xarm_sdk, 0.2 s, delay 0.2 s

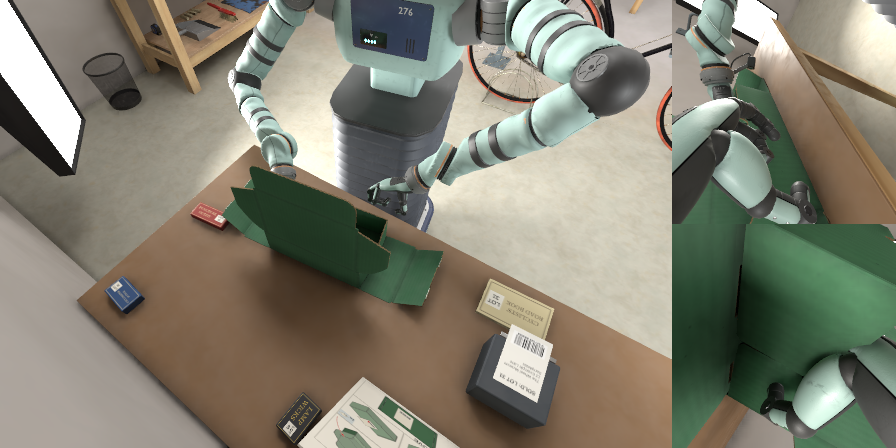R 518 -102 44, 89 -10 -44, 9 100 -3, 0, tips 16 28 91, 17 39 90, 5 39 51. L 372 113 53, 32 -6 -95, 1 100 -6, 32, tips 13 -9 91, 13 -69 92, 5 -37 62. Base. Camera 878 252 761, -49 -27 -83, -42 90 -5
right.set_servo_cartesian([517.9, -102.4, 44.3, -175.9, 64.1, 178.2])
right.set_gripper_position(0)
right.move_thumb(16.1, 28.0, 91.1)
right.move_index(16.7, 39.5, 90.1)
right.move_middle(4.9, 38.6, 50.8)
left.set_servo_cartesian([372.1, 112.8, 52.7, -176.2, 18.5, -179.3])
left.set_gripper_position(334)
left.move_thumb(13.1, -8.6, 91.0)
left.move_index(13.1, -69.2, 91.7)
left.move_middle(5.2, -36.5, 62.5)
base.move(0.0, 0.0, 0.0)

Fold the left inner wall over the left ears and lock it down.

right.set_servo_cartesian([518.7, -103.4, 35.1, -175.9, 66.1, 178.2])
right.set_gripper_position(5)
right.move_thumb(16.7, 46.9, 79.2)
right.move_index(19.9, 27.2, 79.2)
right.move_middle(5.5, 37.9, 53.0)
left.set_servo_cartesian([394.2, 201.2, 63.6, -173.6, 8.9, -176.7])
left.set_gripper_position(335)
left.move_thumb(13.0, -8.4, 90.8)
left.move_index(13.1, -69.4, 91.8)
left.move_middle(4.4, -36.6, 62.2)
base.move(-0.1, -0.1, 0.0)
